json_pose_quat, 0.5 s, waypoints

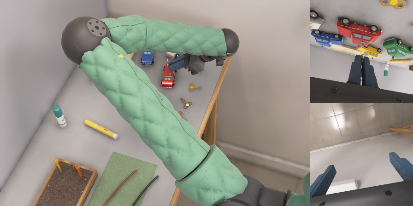R 637 82 1049, 0 0 -100, 0 100 0, 110. L 552 589 904, -18 77 -61, -97 -23 0, 5. Camera -410 193 2146, 52 26 -81, 36 -93 -7
{"right": {"position": [0.637, 0.082, 1.049], "rotation": [0.001, 0.000, -1.000, 0.001], "gripper": 0.110}, "left": {"position": [0.552, 0.589, 0.904], "rotation": [0.276, -0.702, 0.557, 0.347], "gripper": 0.005}}

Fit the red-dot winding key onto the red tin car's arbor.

{"right": {"position": [0.636, 0.083, 1.049], "rotation": [0.000, 0.000, -1.000, 0.001]}, "left": {"position": [0.551, 0.590, 0.892], "rotation": [0.279, -0.696, 0.559, 0.354], "gripper": 0.000}}
